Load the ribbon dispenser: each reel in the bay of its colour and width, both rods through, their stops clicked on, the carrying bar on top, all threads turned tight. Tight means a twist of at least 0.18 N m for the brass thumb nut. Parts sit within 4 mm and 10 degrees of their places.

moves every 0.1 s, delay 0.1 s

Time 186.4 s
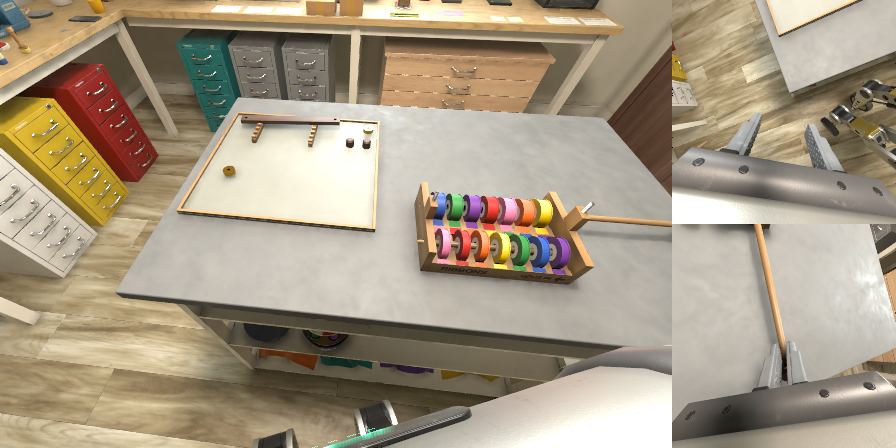C552 R652600326462578549509450586008e626546245 L402557283507594534576517438061e373531202 E486552

R471499503
R466499504
R465500503
R465500503
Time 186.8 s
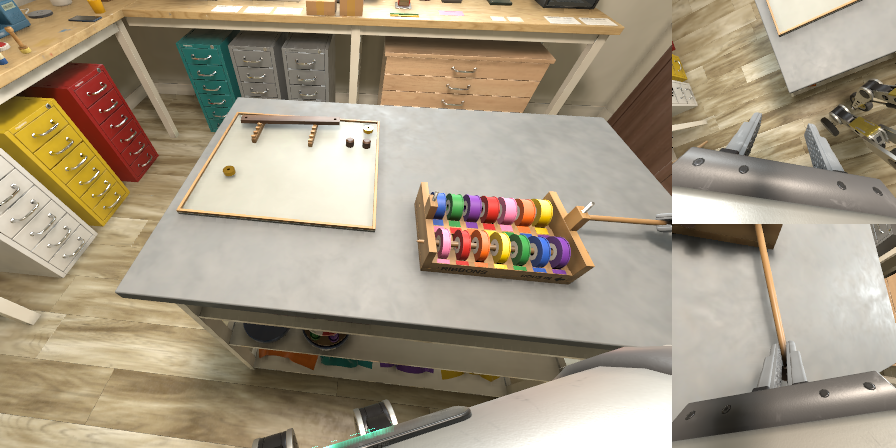C552 R641599328463579549509450586008e625548239 L403557283507594534576517438061e373531202 E486552

R465500504e497504489
R465500504
R466500504
R466500503
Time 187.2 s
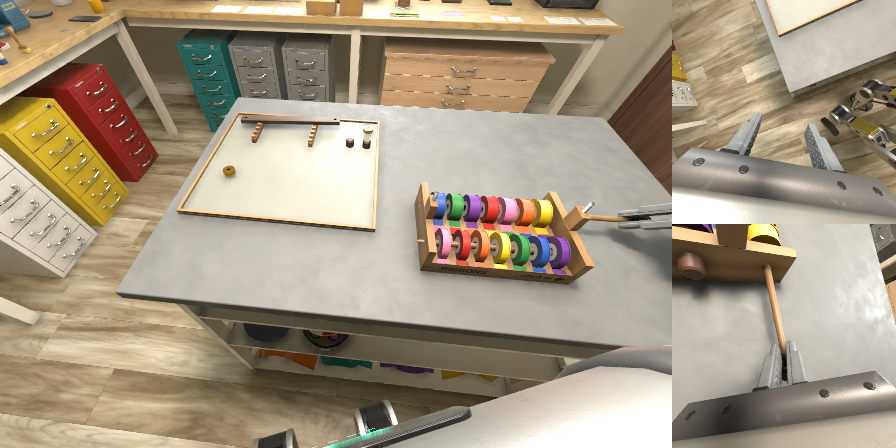C552 R623599330463579549509450586008e624548233 L402557283506594534576517438061e373531202 E486552

R465500503e500498497
R466500503e500499499
R470500503e500500500
R475500503
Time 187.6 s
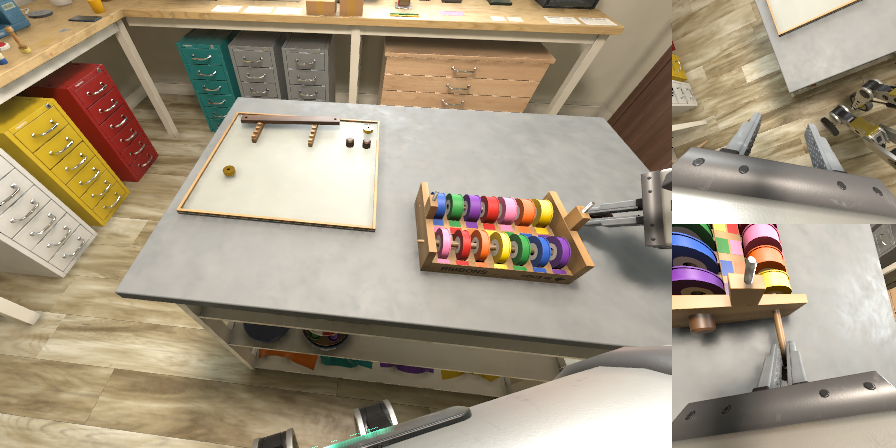C552 R610599331463579549509450586008e624547232 L403557283507594534576517438061e373531202 E486552

R485499502
R496499500500500500519
hold
R500500500
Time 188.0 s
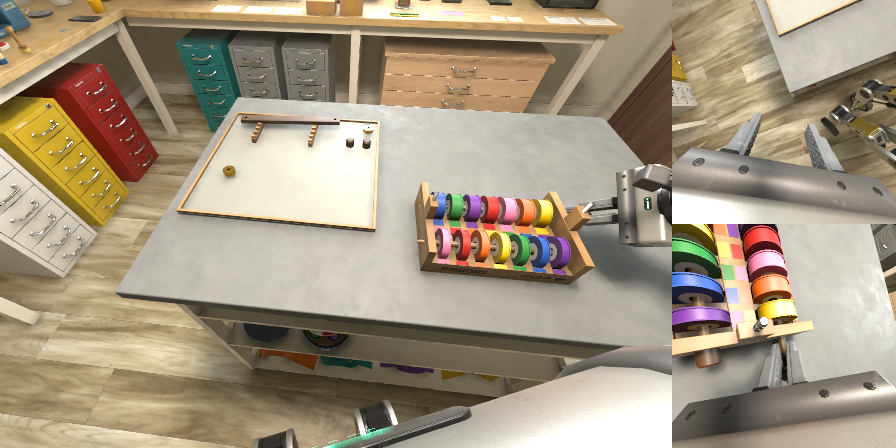C552 R603599331463579549509450586027e624547233 L403557283506594534576517438061e373531202 E486552

hold
R502500500
R508500499
R516501499
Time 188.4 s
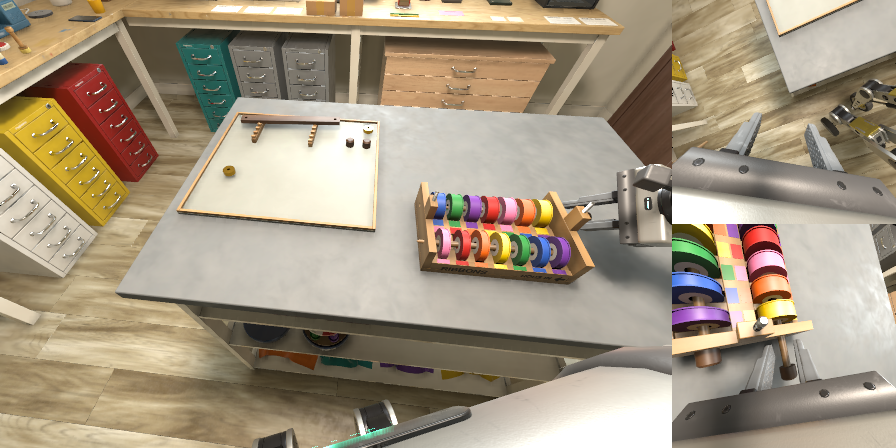C552 R604599331462578549509450586027e624547233 L403557283507594534576517438061e373531202 E486552

R522501498
R525500497
R523500498e499504500
R518501499e499505501
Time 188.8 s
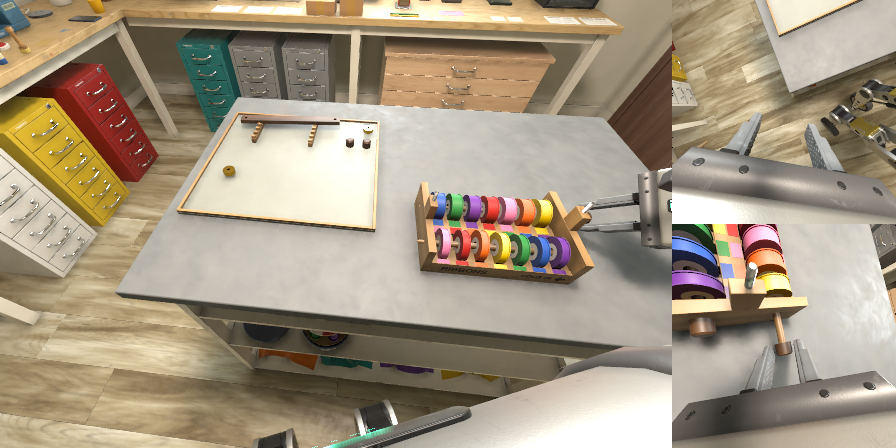C552 R613599330462578549509450586027e624548233 L402557283507594534576517438061e373531202 E486552

R510501499
hold
hold
R500500500500500500472
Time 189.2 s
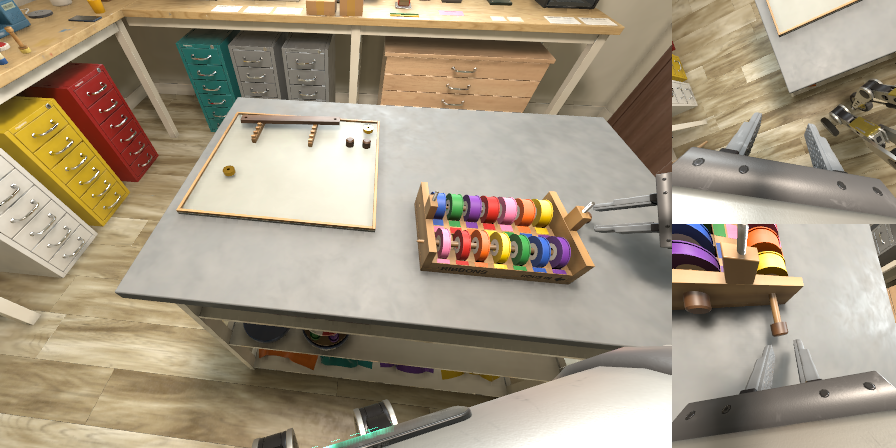C552 R617600330462578549509450586027e624548233 L403557283507594534576517438061e373531202 E486552

hold
hold
hold
R498500500
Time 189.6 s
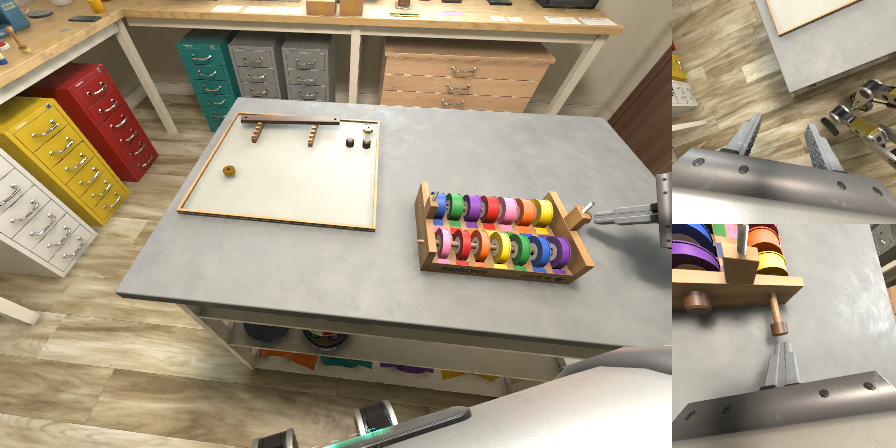C552 R617600330462578549509450586000e624548233 L402557283507594534576517438061e373531202 E486552

R490500501
R482500502
R478500503
R477501502
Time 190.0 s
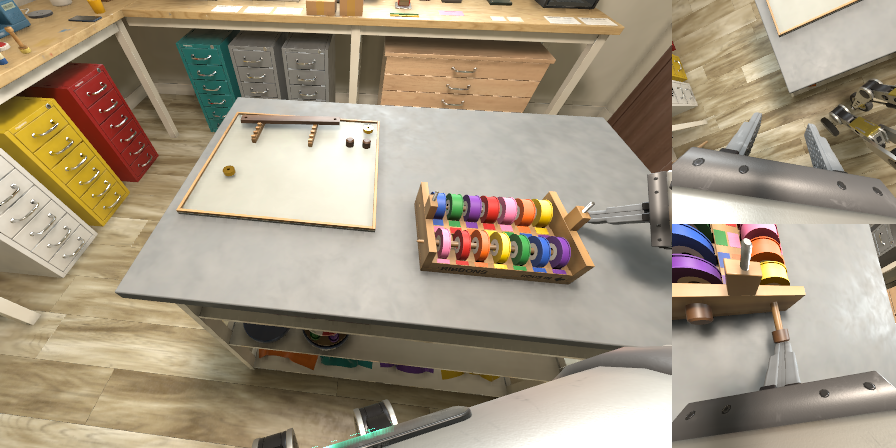C552 R613600331462578550509450586000e624547233 L402557283507594534576517438061e373531202 E486552

R481500501e500500500
R488500501e500501502
R495500501e500501501
hold
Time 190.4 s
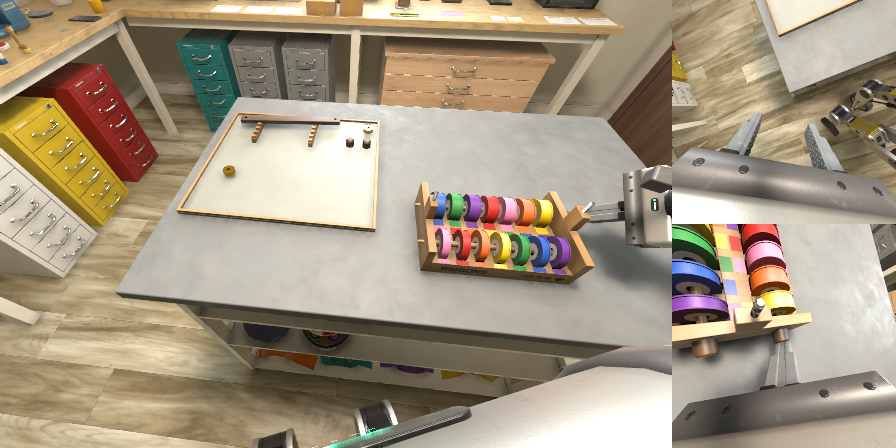C552 R605600331463579549509450586000e624547233 L403557283507594534576517438061e373531202 E486552

hold
hold
R508495499
R518490497
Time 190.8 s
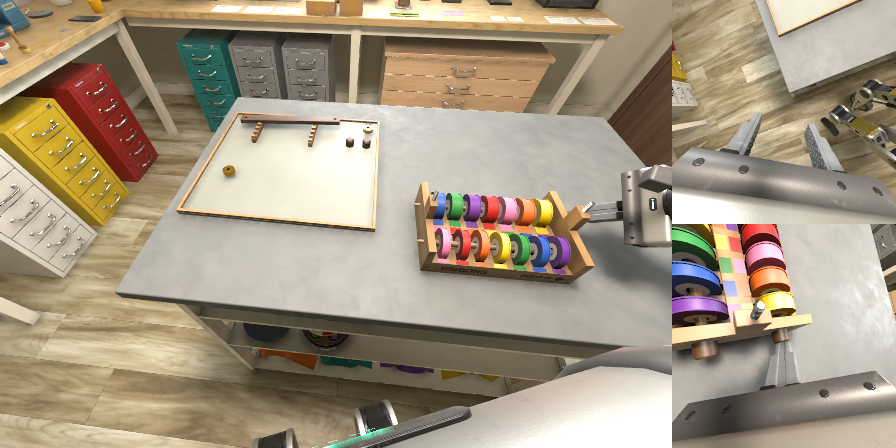C552 R605599331462578549509450586000e624547233 L402557283507594534576517438061e373531202 E486552

R525484494
R527477491
R528472489e498500493
R527471488e498501494
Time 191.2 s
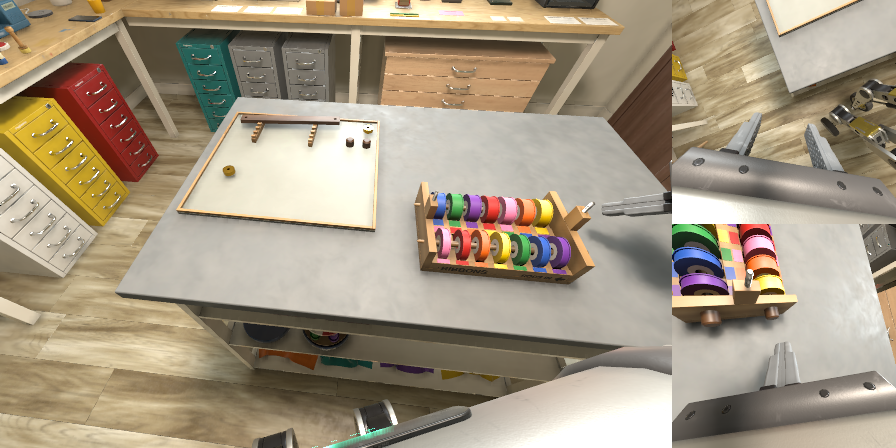C552 R616591328462578549509450586000e624546231 L402557283507594534576517438061e373531202 E486552

R522475490e500498497
R516482493e501497500
R508491496
hold
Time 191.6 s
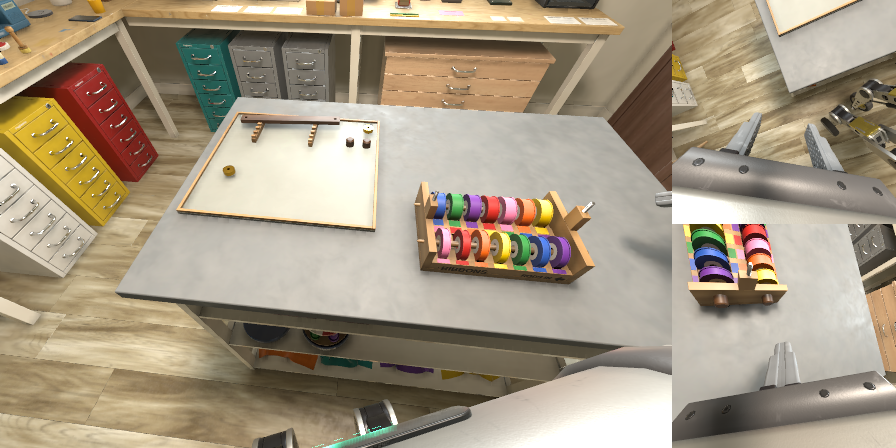C552 R625581324462578549509450586000e624546229 L403557283507594534576517438061e373531202 E486552

R500500500
hold
B500500499
B500500492
B500500480
B500500465
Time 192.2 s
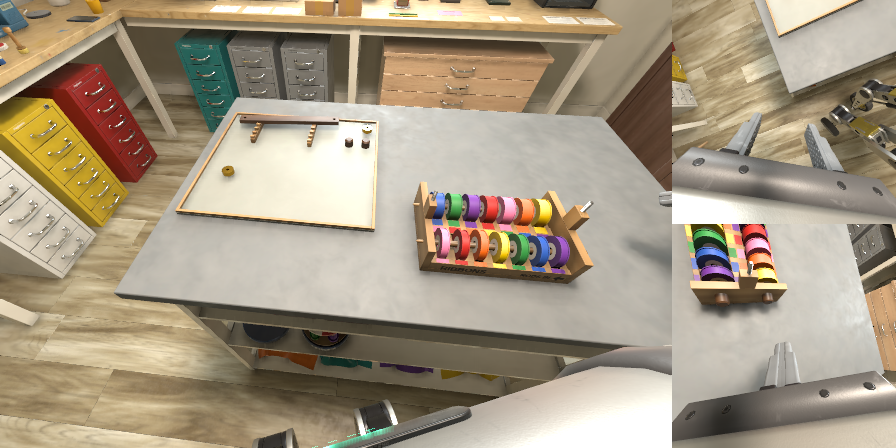C552 R625581324462578549509450586000e624546228 L403557283507594534576517438061e373531204 E486552

R501501499 L501500501 B500500452
B500500442
R501500499 B500500435
B500500431
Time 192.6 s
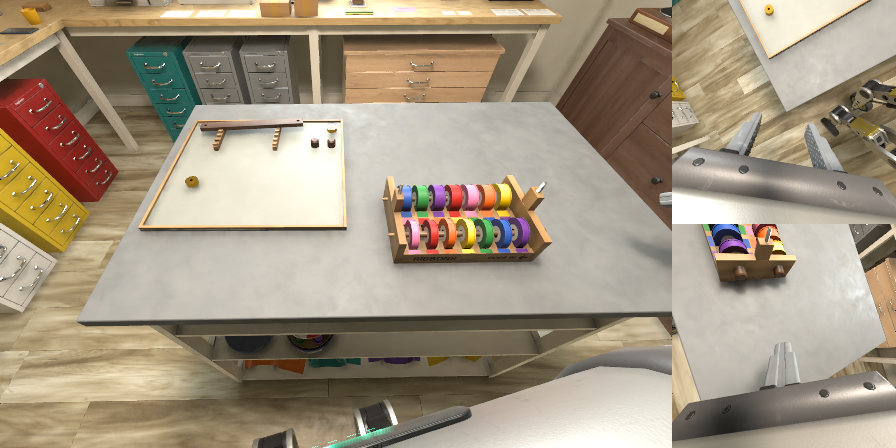C552 R625581324462578549509450586000e624546225 L403557283507594534576517438061e372531206 E486552

L500500500 B500500429
B500500431
B500500436
B500500444
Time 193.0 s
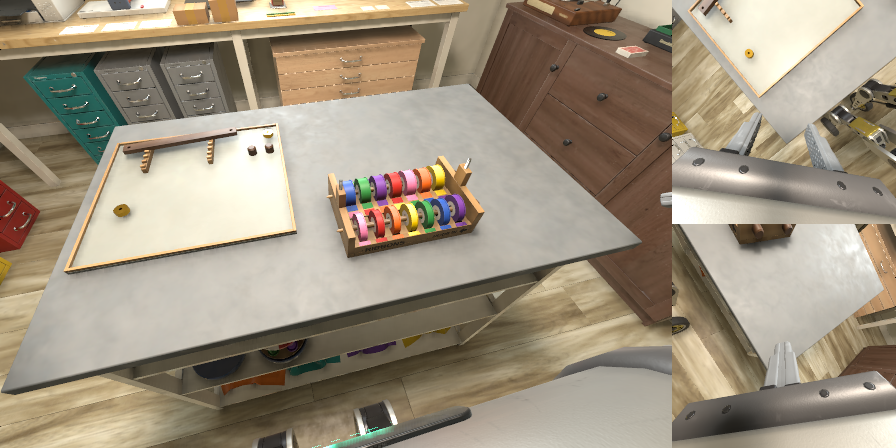C552 R625581324462578550509450586000e624546226 L403557283506594534576517438061e372530206 E486552

B500500455
R499500501 B500500468
B500500481
L499500499
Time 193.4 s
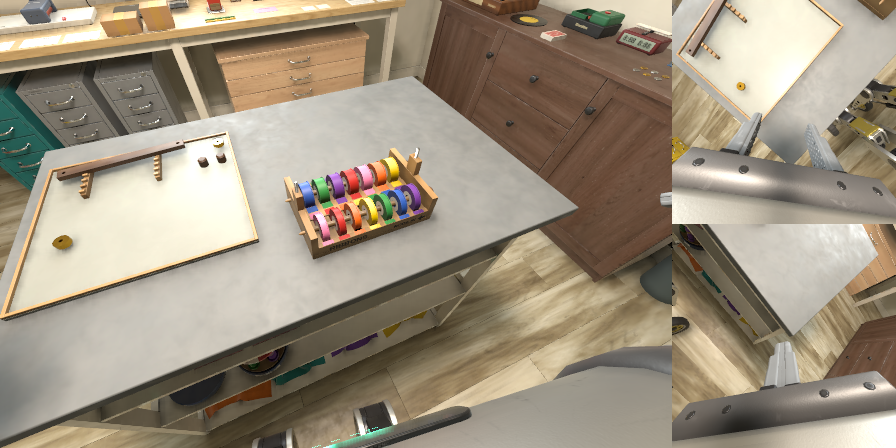C552 R625581324462578550509450586000e624546228 L403557283506594534576517438061e373530203 E486552

R499500501 B500500499
B500500498
B500500496
B500500494
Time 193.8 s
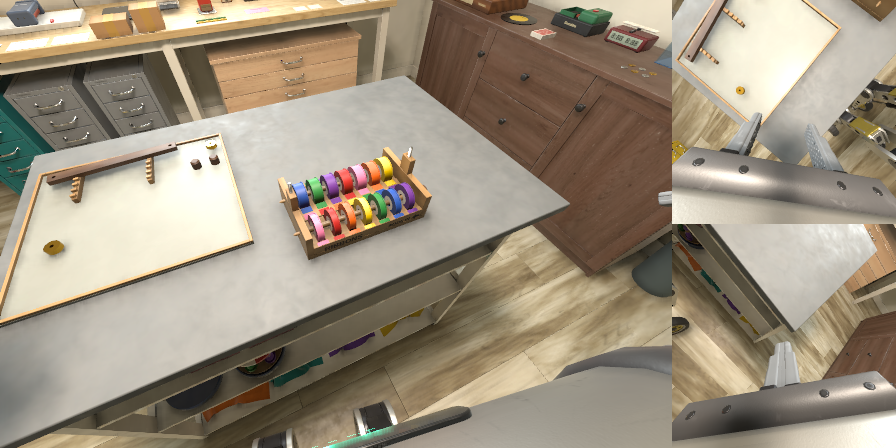C552 R625581324462578549509450586000e624545229 L402557283507594534576517438061e373531203 E486552

B500500492
B500500490
B500500489
B500500488
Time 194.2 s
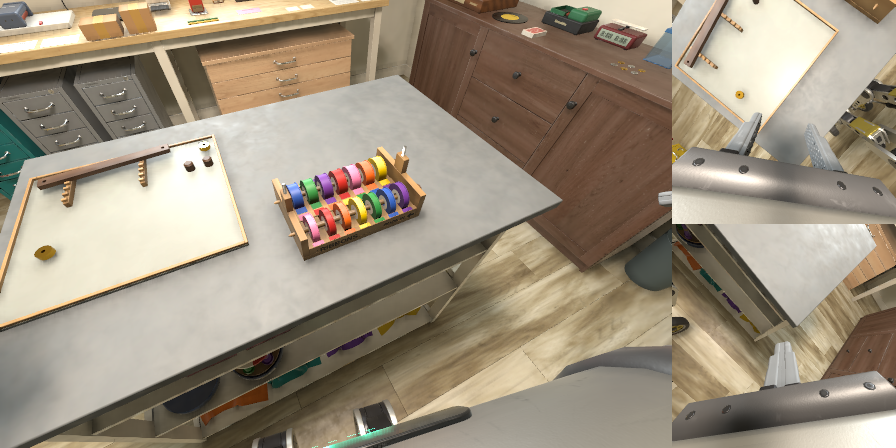C552 R625581324462578549509450586000e624545228 L403557283507594534576517438061e373531203 E486552

B500500487
B500500486
B500500485
B500500485
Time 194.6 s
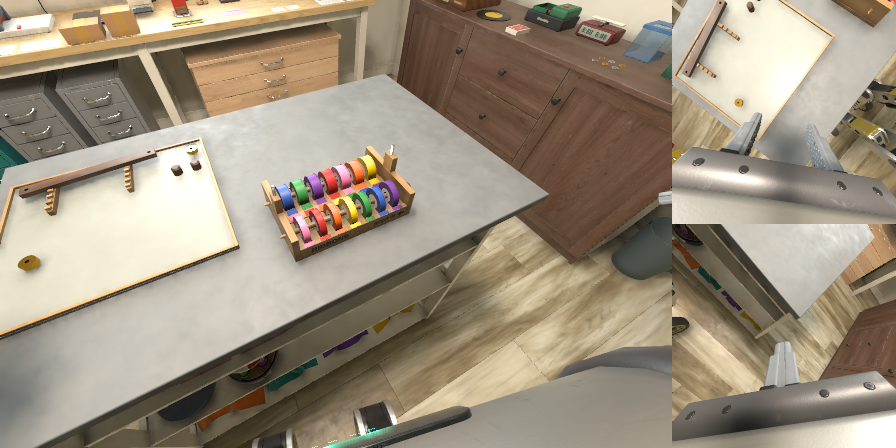C552 R625581324462578549509450586000e624545228 L403557283507594534576517438061e373531203 E486552

B500500484
B500500483
B500500483
B500500483
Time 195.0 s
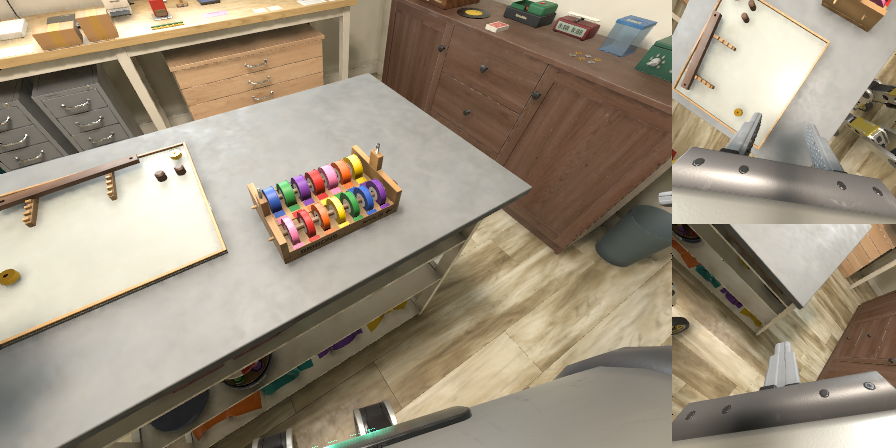C552 R625581324462578550509450586000e624546228 L403557283507594534576517438061e373531203 E486552

B500500483
B500500483
B500500484
B500500484
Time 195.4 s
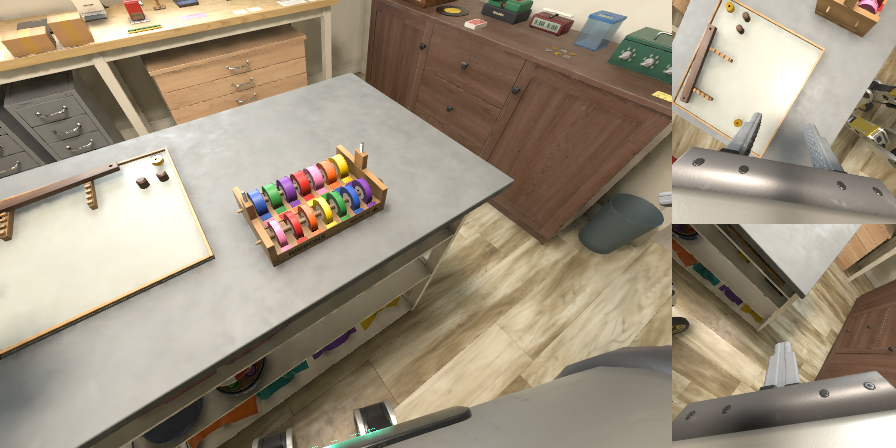C552 R625581324462578550509450586000e624546229 L403557283507594534576517438061e373531202 E486552

B500500485
B500500486
B500500487
B500500487
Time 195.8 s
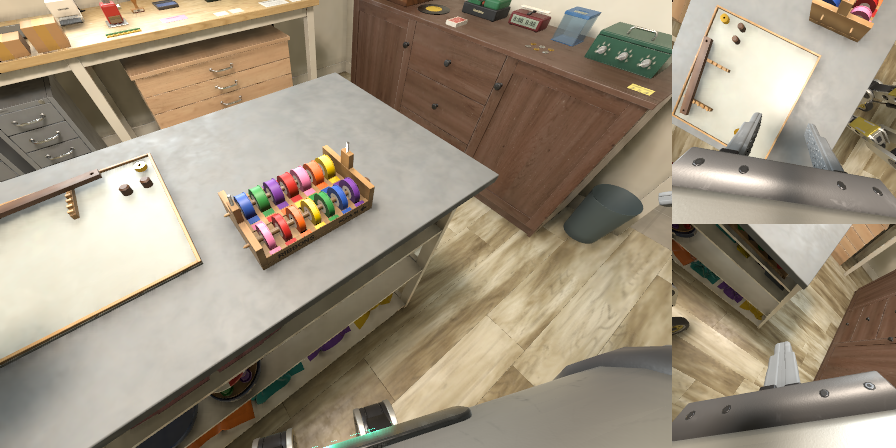C552 R625581324462578550509450586000e624546228 L403557283507594534576517438061e373531203 E486552

B500500489
B500500491
B500500492
B500500493
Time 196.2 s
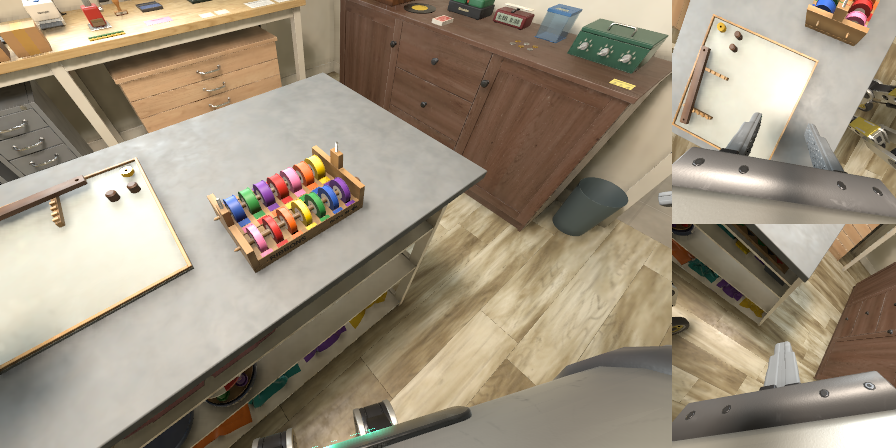C552 R625581324462578550509450586000e624546229 L403557283507594534576517438061e373531203 E486552

B500500495
B500500496
hold
hold
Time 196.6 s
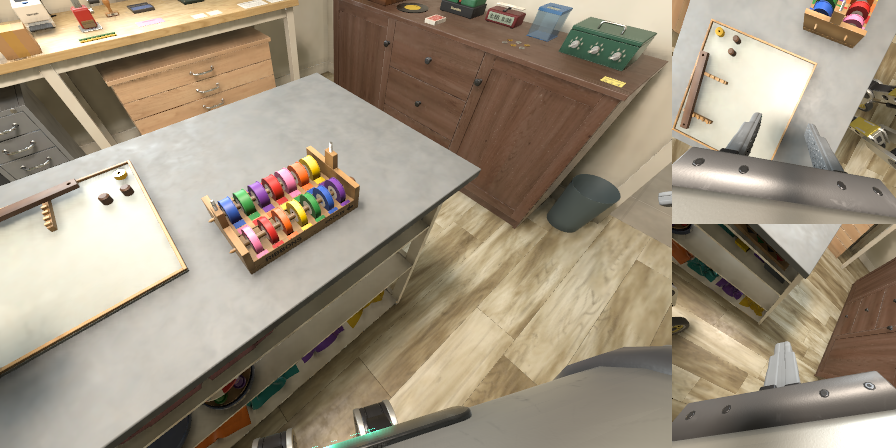C552 R625581324462578550509450586000e624545229 L403557283507594534576517438061e373531202 E486552

hold
B500500499
B500500498
B500500497
B500500497
